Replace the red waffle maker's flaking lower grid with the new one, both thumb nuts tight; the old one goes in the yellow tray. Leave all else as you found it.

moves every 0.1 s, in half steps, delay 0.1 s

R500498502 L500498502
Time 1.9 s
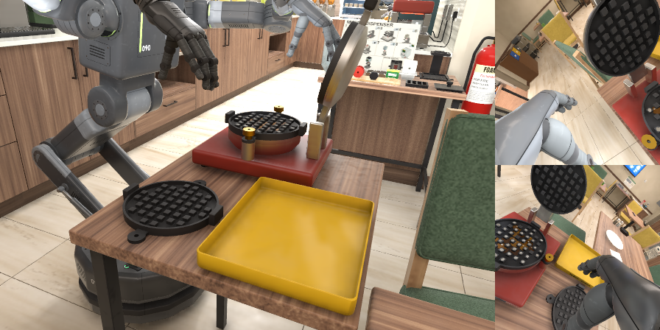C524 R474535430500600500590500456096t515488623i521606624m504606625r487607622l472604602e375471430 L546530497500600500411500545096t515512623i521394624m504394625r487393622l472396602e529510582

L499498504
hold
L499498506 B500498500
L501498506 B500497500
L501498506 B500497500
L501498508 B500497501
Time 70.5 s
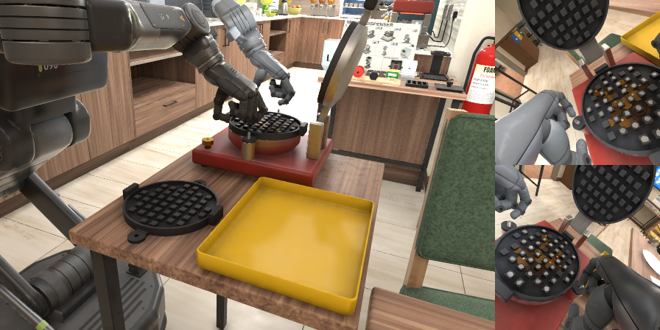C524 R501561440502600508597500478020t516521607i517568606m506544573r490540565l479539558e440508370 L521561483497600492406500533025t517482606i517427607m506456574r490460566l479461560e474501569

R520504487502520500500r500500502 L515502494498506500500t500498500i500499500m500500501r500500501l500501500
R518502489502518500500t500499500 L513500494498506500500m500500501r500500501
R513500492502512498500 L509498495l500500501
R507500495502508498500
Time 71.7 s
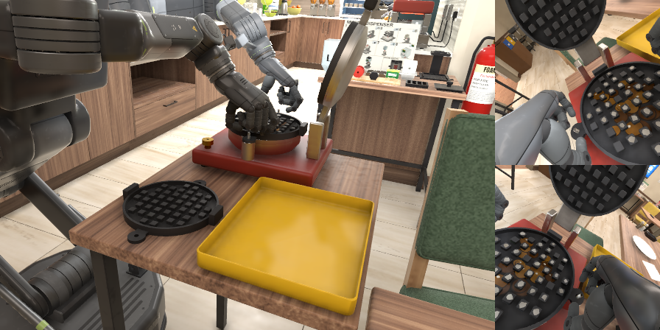C524 R507566437504599509592500462023t517520607i517574608m506544574r490540566l479539559e442511373 L526566482496599491408500539023t517479607i517426607m506456574r490460566l479461560e475502568

R498514500500500500500 L496516499
R498510500 L496510497
L498504498
R496504499
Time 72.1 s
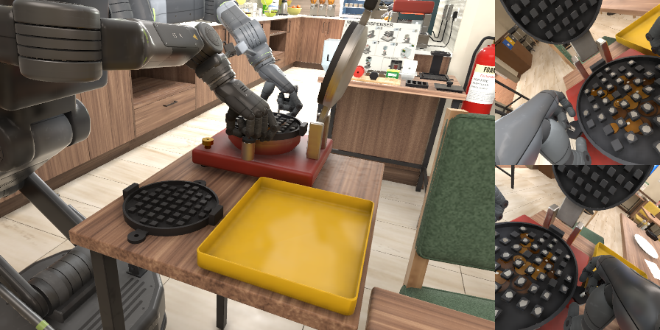C524 R507569437504599509592500462023t517520607i517574608m506544573r490540566l479539559e442513373 L526569482496599491408500539023t517479607i517426607m506456573r490460566l479461560e476503568

R496504499 L496502499
Rt500502500i500498500 L496502499t500498500i500502500
Rt501508500i501492500 Lt501492500i501508500
Rt501512500i501488500 Lt501488500i501512500
Ri501488500 Li502512500
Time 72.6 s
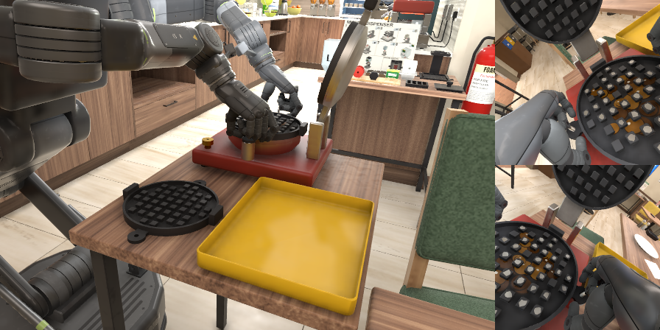C524 R507569437504599509592500462019t517523607i517571608m506544573r490540566l479539559e442513373 L526570482496599491408500539019t517477607i517429608m506456573r490460566l479461560e476503567

Rt500505500i501495500 Lt500501499i500499500
Rt499496498i500498498 Lt500497497i500500498m500501498r500500498l500500498
Rt499502496i501492495m500499498r500500498l500500498 Lt500491495i501506495m500500497r500500497
Rt500508495i502487493m500500497r500500497 Lt501487494i502511494m500500497r500500497l501500497
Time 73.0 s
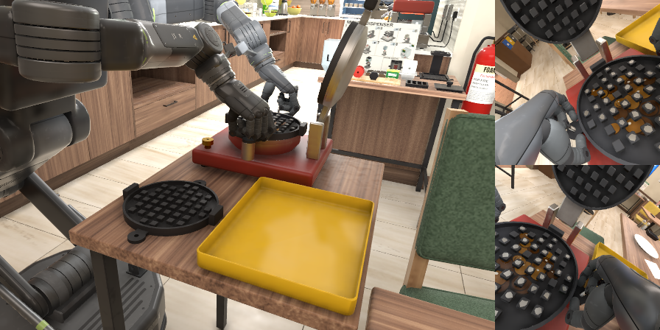C524 R507569437504599509592500462011t518528607i518564608m506544573r490540566l479539559e442514373 L526570482496599491408500539014t518475607i518435607m506456573r490460566l479461559e476503567

Rt501513495i503487493m500500497r500500497l501500497 Lm500500497r500500497
Rt501514494i503485493m500500497r500500497 Lt501483493i502513494m500500497r500500497l501499497
Rt501515493i503483492m500500497r500500497l501501498 Lm500500497r500500497
R496496499m500500497r500500497l501501498 L498494498m500500497r500500497l500500498
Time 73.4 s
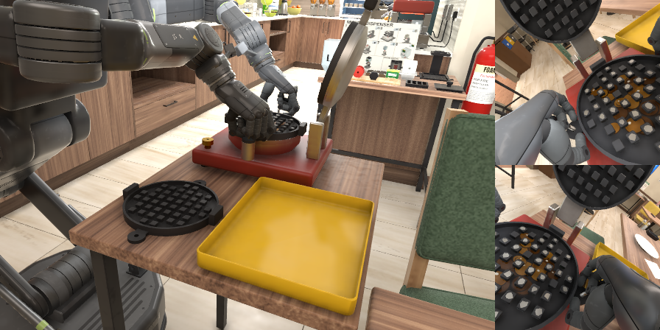C524 R507569437504599510592500462010t518528606i519562607m506544570r490540563l479539556e442514373 L526570482496599491408500539012t518473607i518437606m506455569r490460562l479460556e476503568

R496490499m500500497r500500497l500500498 L498488498m500500497r500500497l500500498
R498484500m500500497l500500498 L498482498t501486493i502513494m500500497l500500498
R498476498t500513493i502485492m500500497r500501497l500500498e500482500 L498474498t501485492m500500497r500499498l500499498
R495464495t500514493i502484490m500500497l500501498 L496462499i503513493
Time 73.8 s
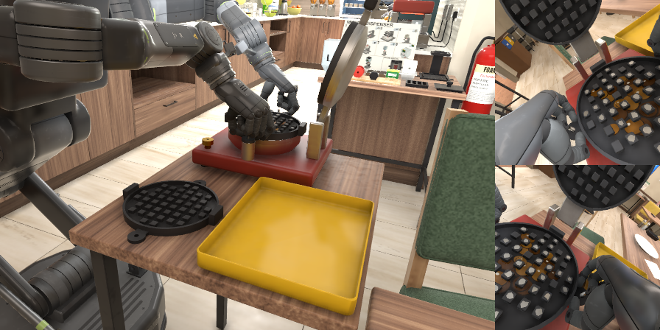C524 R507568437504599509592500462009t519529607i519561609m506544566r490540559l479540554e442513373 L526569481496599491408500539010t518471607i518437607m506455565r490460558l479460553e476503568

R493452493m500501498 L497452495t501484492i503515492m500500498r500499499l500499499
R491456480500498500500r499501499l500501499 L491454480500498500500r499499499l500499499
R488466460500496500500l500501499 L485466465500496500500e518478475
R483482432500494500500 L475480441500494500500e529474456
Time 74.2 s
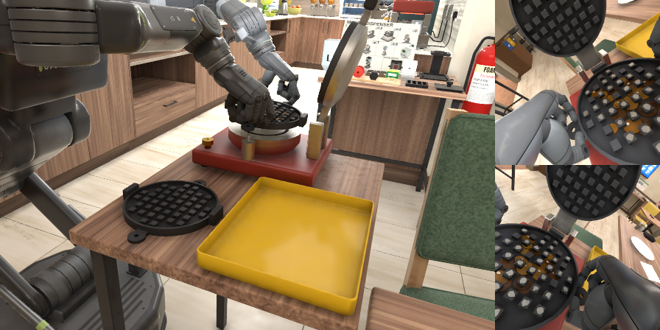C524 R506560436504599509592500462009t518529608i519561609m506545563r490541557l478541552e441508371 L525561480496599490408500539010t517471607i518437608m506455563r490459557l478459551e476501567

R478490411500494500500r500502499 L466490424500492500500i503516491r500499499e539474437
R474496400500492500500 L459494412500490500500e545476424
R472496396500492500500 L460496408500488500500e545476412
R472496396500492500500e426500429 L458498408500490500500
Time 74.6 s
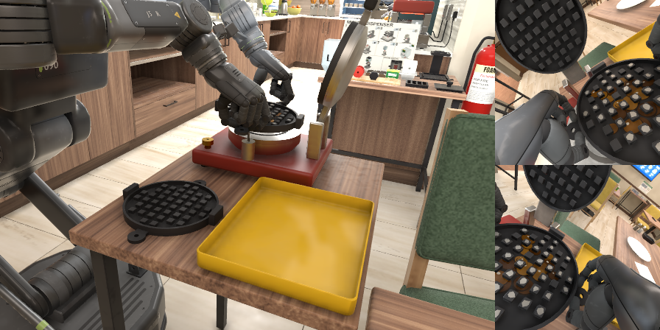C524 R502559420503599510594500467009t518529608i519561609m506545563r490543556l478542551e432508358 L519559465497599490406500535010t517471607i518438608m506455562r490458556l478458551e483495555

R472496398498492500500e423498435 L458498408500490500500
R472496396498490498500e419500440 L458496408500490500500
R472498396500490500500 L458498408500490500500
R475498395500492500500 L459498404500490500500
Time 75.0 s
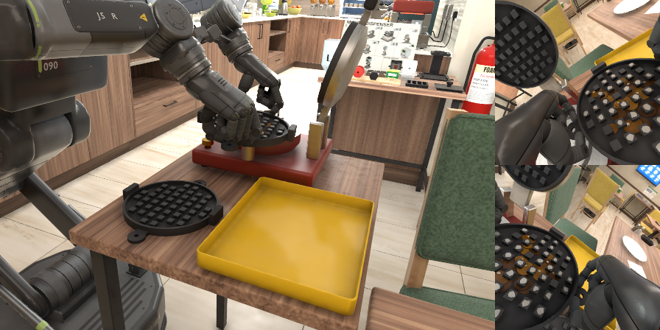C524 R497558399503599510596500474009t518529608i519561609m506545563r490543556l478542551e416508344 L510559445497599490404500528010t518471607i518438608m506455562r490458556l478458551e490491535

R478502397500492500500 L465502405500488500500
R494508398500492500500 L479508405500490500500e503504391
R512518401500492500500 L497518408500490500500e497510394
R535530410498492500500 L519530418500490500500
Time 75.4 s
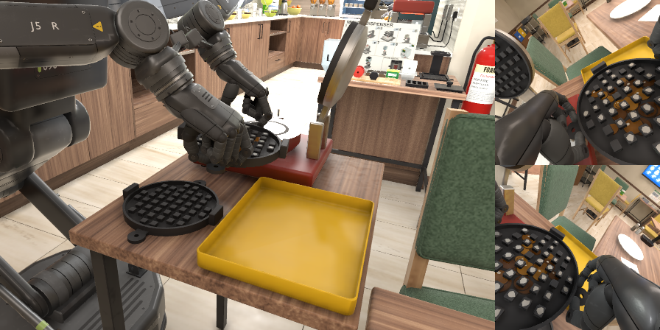C524 R493560378502599510598500480009t518529608i519561609m506545563r490543556l478542551e401510336 L503560425498599490402500522010t518471607i518438608m506455562r490458556l478458551e493491511

R555538424498492498500 L539538431498490500500
R572544441500492498500e545520520 L557546448498490500500
R581546450500492498500 L566548458498490500500
R580544456498492500500 L565546462498490500500
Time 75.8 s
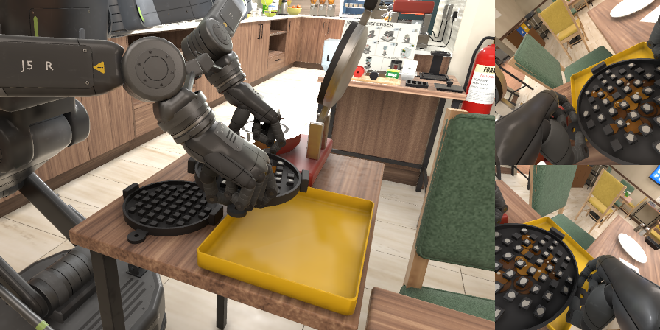C524 R504568362501599511599500487009t518529608i519561609m506545563r490543556l478542551e404514337 L511568409498600490401500515010t518471607i518438608m506455562r490458556l478458551e492498495

R575544460498492500500 L562544466500490500500
R562534466498494498500 L551536472500492498500e487536453
R547526475498496498500 L538526480498494498500e488526464
R525510486 L522512491
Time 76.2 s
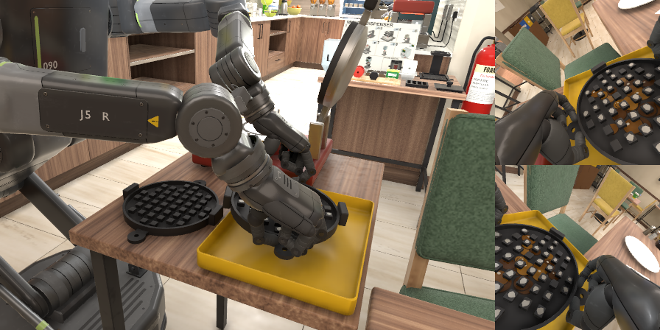C524 R520578353500599511600501493009t518529608i519561609m506545563r490543556l478542551e417521345 L524578401498600490400499509010t518471607i518438608m506455562r490458556l478458551e490507485

R509498495
R500496500498500498500
Lt502485492i503516490r500499500
Rt502513492
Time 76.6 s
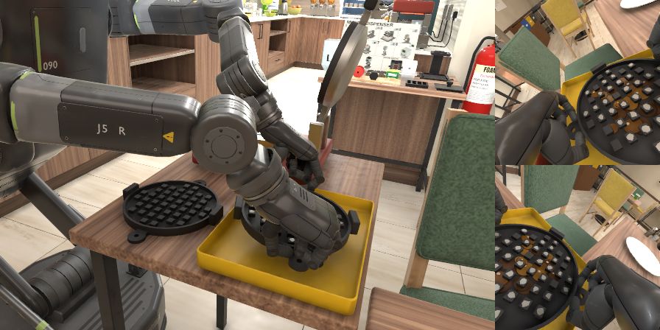C524 R523579352500599511600500494009t518529608i519561609m506545563r490543556l478542551e421522348 L526579399499599489400500508010t518471607i518438608m506455562r490458556l478458551e489509482

hold
R498498502498502500500 L503500507500500500500
R497498504 L505504509
R497508504 L503514509500500500500
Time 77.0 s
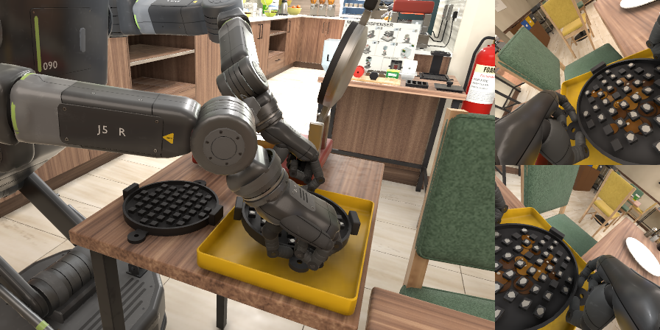C524 R523580352501599510600500494009t518529608i519561609m506545563r490543556l478542551e421522348 L527580399499599490400500508010t518471607i518438608m506455562r490457556l478458551e489509482

R498522502500502500500 L501524506
R498528500 L501528504
R500524500 L501526504
R498520502 L499522506
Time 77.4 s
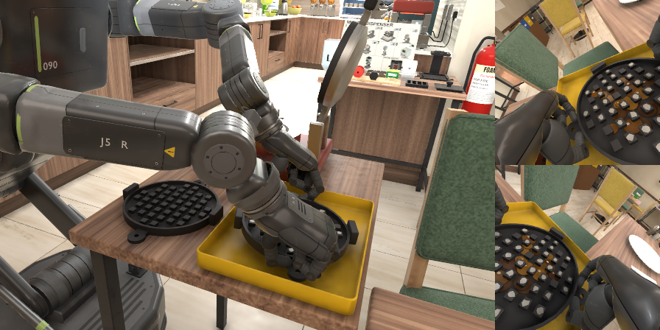C524 R523585352501599510600500493009t518529608i519561609m506545563r490543556l478542551e421525349 L527585400499599490400500508010t518471607i518438608m506455562r490457556l478458551e489512482

R498514502 L499516506
R498508500 L499510504
R498506500t502511495i502486492 L499508504t502487494i502513492
Rt500504498i500495498 Lt501495498i501505498
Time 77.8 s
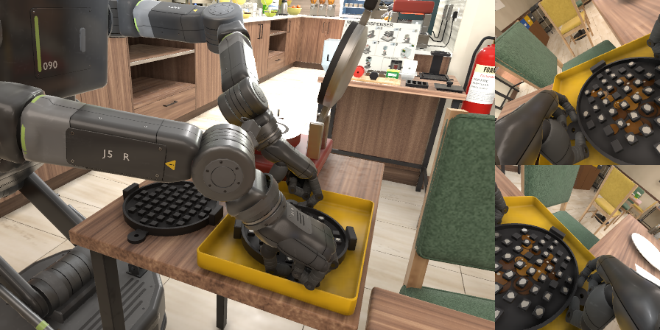C524 R523588352501599510600500493009t518529608i519561609m506545563r490543556l478542551e421527349 L527589400499599490400500508010t518471608i518438607m506455562r490457556l478458551e489515482

Rt499500500i500501500 Lt500500499i500500501
Rt499499500i499502500 Lt500501499i500498500
Rt500498500i500503500 Lt500502499i500498500
R498500502t500497500i500503500 Lt500503500i500497500
Rt499494500i499506500m500500501r500499501l500500501 Lt499504500i500496500
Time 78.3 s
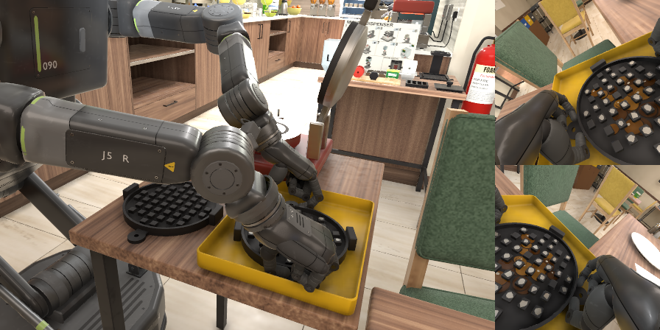C524 R523589352501599510600500493011t518528608i519563609m506545563r490543556l478542551e421527349 L527589400499599490400500508012t518472607i518436608m506455562r490457556l478458551e489515482

Rt499497499i499505499m500499505r500498505l500498504
Rt499500499i499503499m500498507l500499503 Lm500500501r500501501l500500501
Rm500498508r500499509l501499505
Ri499500500m500500506r500499508 Lr500500501
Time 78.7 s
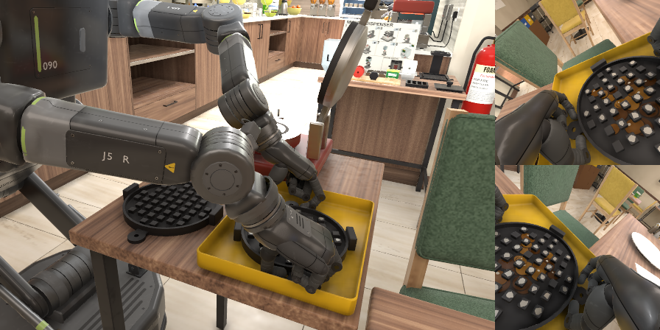C524 R523589352501599510600500493017t517524607i518568608m506544568r490541560l478540554e421527349 L527590400499599490400500508018t517476607i518432608m506455563r490457556l478458551e489515482

Rt500501499r500500508l500500503 Lt500499500
R498496502r500500506l500500502 Li499500500m500501504r500500502l501502502
Rm500500501 Lt500498500m500500506l500501503
Lt500499499m500500506r500503504l501503503
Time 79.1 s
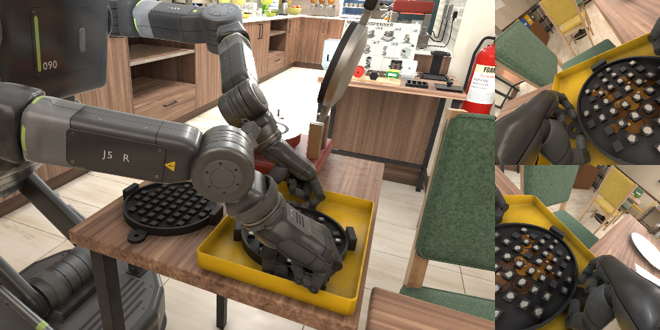C524 R523588352501600510600500493015t517526606i517568608m506544573r490540568l478540558e422527349 L527589400499599490400500508017t517476607i518432608m506455564r490457558l478459552e489515481

Rl501499501 Lt500499499m500500505r500501503l501502503
Lm500501504l501501503
Rr500500501 Lm500501504r500500502
Lr500500502l500500502
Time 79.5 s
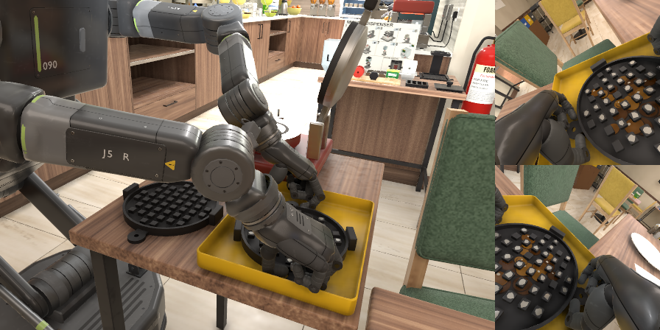C524 R523588352501600510600500493015t517526606i517569608m506544574r490540569l479539559e421527349 L527590400499599490400500508015t517474606i517432608m506456572r490459562l479462557e489515481

Rr499500500 L499496504r500500502
Rr500500499 Lr500500502l500500502
Rr500500499 Lr500500502
Rr500500498
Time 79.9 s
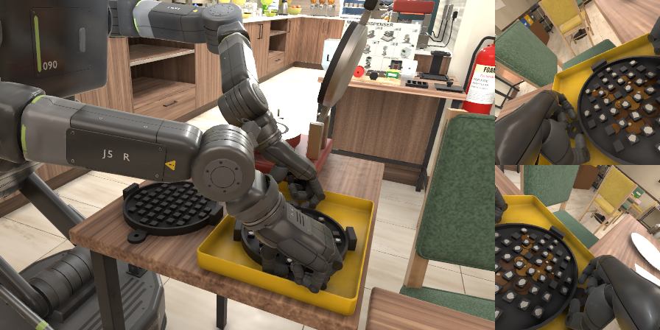C524 R523588352501600510600500493015t517526606i517569608m506544574r490540569l479539560e422527349 L527589400499599490400500508015t517474606i517432608m506456574r490459564l479462559e489515482

Rr500501498 Lr500501501
Rr500501498
R498488502t499495500i499505499 L499490504t499505500i499495500
R498468502r500500499e501482496 L499474504i499494500
R495450505e494472489 L495458503e502472502
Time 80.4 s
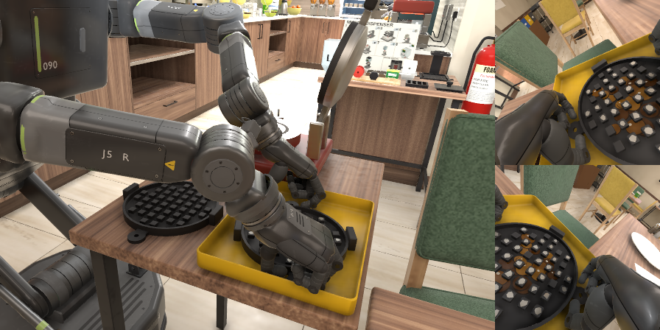C524 R523588352500600510600500493019t517523606i517571608m506544574r490541566l479539560e421527349 L527588400499599490400500508019t517477606i517430608m506456574r490460566l479461560e489515482

R484446510500502498500t500498500i500501500e484470483 L491448505
R467456515500504500500 L482452509500502500500
R446472522500508500500 L469466515500506500500
R424490530500512500500 L452482523500510500500
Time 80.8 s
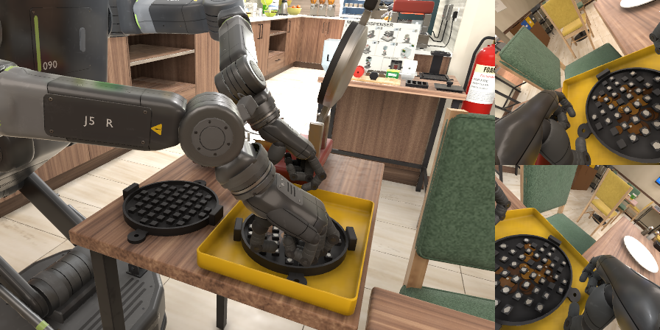C524 R519578353501600510600500491023t517520606i517573607m506544574r490540566l479539559e417520345 L525579401499599490400500509023t516479606i516426608m506456574r490460566l479461560e489508484

R409496536500514500500 L436490530500514500500
R400496541500514502500 L424498534500516500500
R398496542500514502500 L417500537500516500500e509484534
R398498542500516500500e431494475 L415500539500516502500e505482529
